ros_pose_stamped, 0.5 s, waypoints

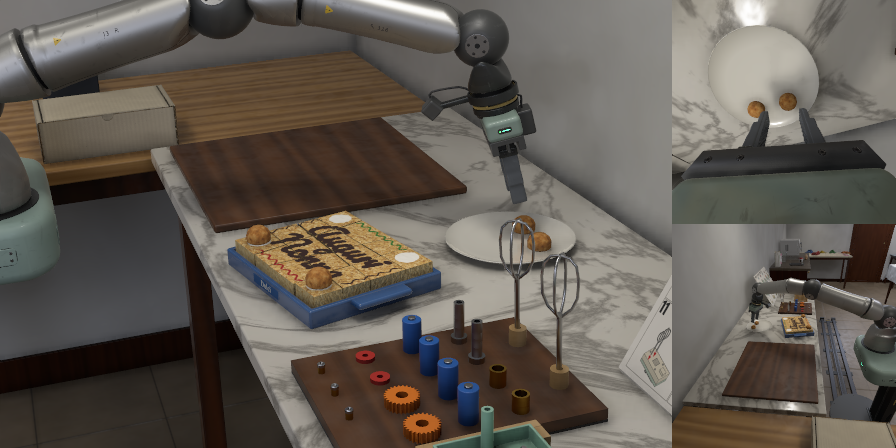R 770 -244 874, 22 -7 -97, 30 95 0, 43. Base. Camera 112 -1575 1441, 26 89 -38, 95 -30 -5
pose: {position: {x: 0.7697, y: -0.2437, z: 0.8741}, orientation: {x: 0.150, y: 0.982, z: -0.020, w: 0.113}}
gripper: {position: 0.0428}
base: {forward: 0.0000, left: 0.0000, turn_left: 0.000}

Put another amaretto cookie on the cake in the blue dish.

pose: {position: {x: 0.7822, y: -0.2391, z: 0.8549}, orientation: {x: 0.156, y: 0.980, z: -0.018, w: 0.120}}
base: {forward: 0.0000, left: -0.0001, turn_left: 0.000}
